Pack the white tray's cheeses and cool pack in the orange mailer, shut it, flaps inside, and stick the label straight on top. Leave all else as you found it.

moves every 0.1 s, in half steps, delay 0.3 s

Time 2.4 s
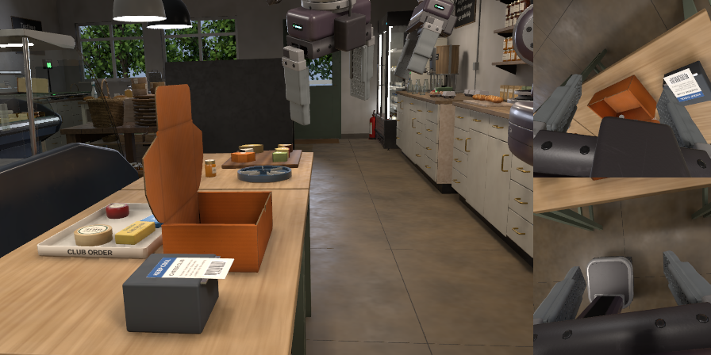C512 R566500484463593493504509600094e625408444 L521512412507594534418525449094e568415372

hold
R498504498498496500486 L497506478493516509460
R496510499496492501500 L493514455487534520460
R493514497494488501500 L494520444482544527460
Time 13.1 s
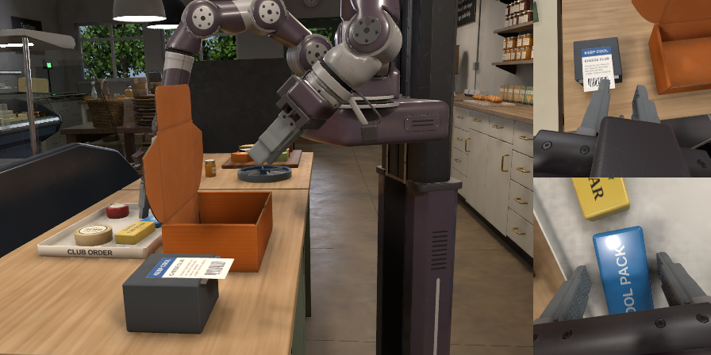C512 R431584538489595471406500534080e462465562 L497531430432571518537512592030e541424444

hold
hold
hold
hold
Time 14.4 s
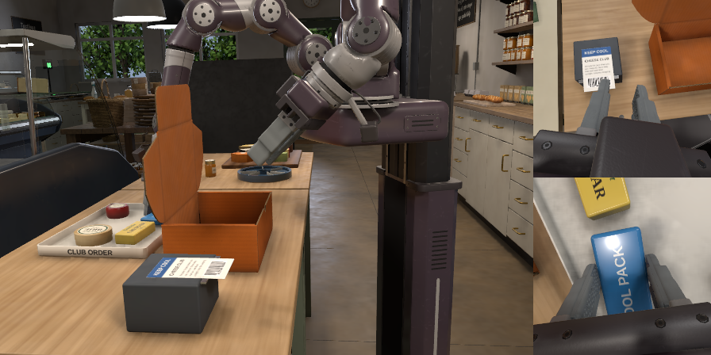C512 R432580539489595471406499534056e463463563 L497531430432571518537512592030e541424444

R572450560
R582454548504500497500
R590456535509500495500
R597458515511500494500
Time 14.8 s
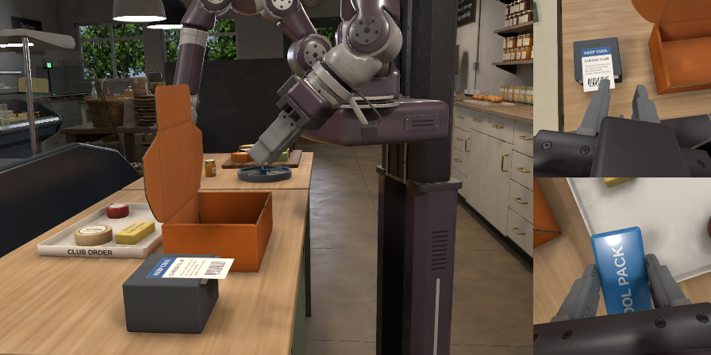C512 R442568551488595471406499534056e471449570 L497531430432571518537512592030e541424444

R597462497511500494500
R595466475511500494500
R586472456509498495500
R567482435505494495500
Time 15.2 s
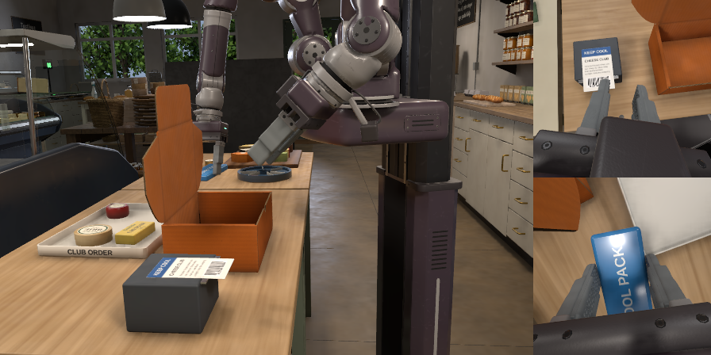C512 R461559556490597476406499535056e484438574 L497531430432571518537512592030e541424444

R546492416501494496500
R524500403499492496500
R509506398498490498500
R498510395494490499500
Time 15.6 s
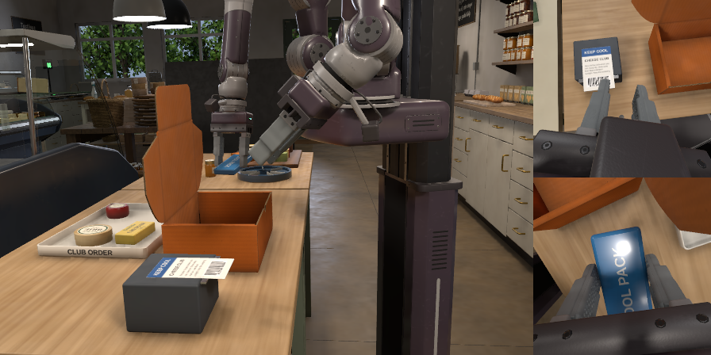C512 R477554545493598482405499533056e497431565 L497531430432571518537512592030e541424444

R494510396492490501500
R494508394490486502500
R494508394488484504500
R494508394484484504500
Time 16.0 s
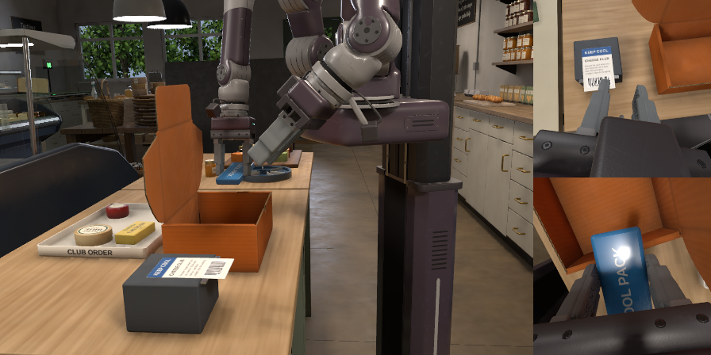C512 R479556523495598480404501526056e496432550 L497531430432571518537512592030e541424444

R495506400484484504500
R499502438490490503500
R499498478494496501500
hold
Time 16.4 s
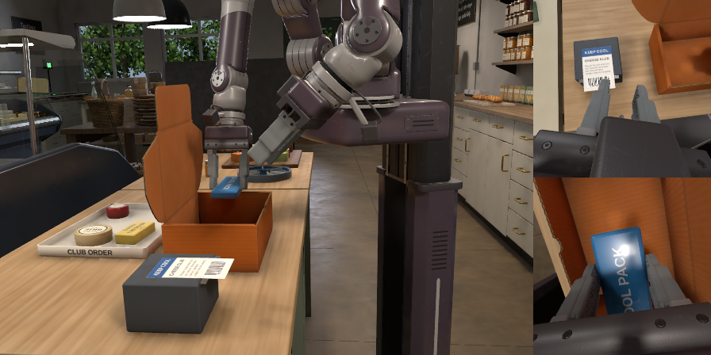C512 R478558500496596472401500515056e496437537 L497531430432571518537512592030e541424444

R500496500
R500502502
R497532509
R492564515
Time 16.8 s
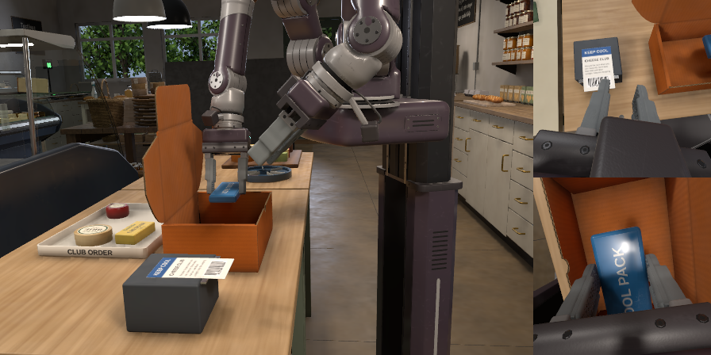C512 R477558494496595469401500512056e496440534 L497531430432571518537512592030e541424444

R493576517
R494574515
R497564509
R501554504
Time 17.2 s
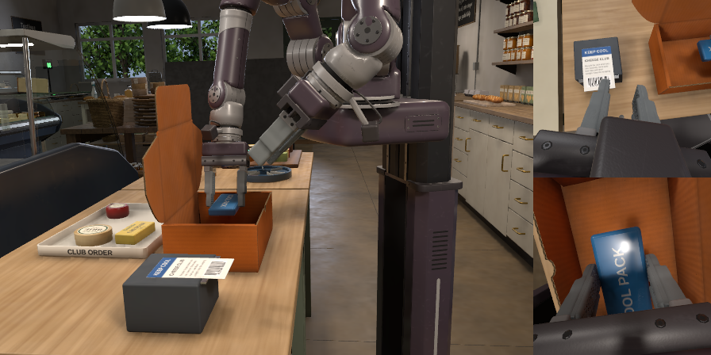C512 R476568496496595469401500512056e495446534 L497531430432571518537512592030e541424444

R500540502
R501528504
R501512504
hold
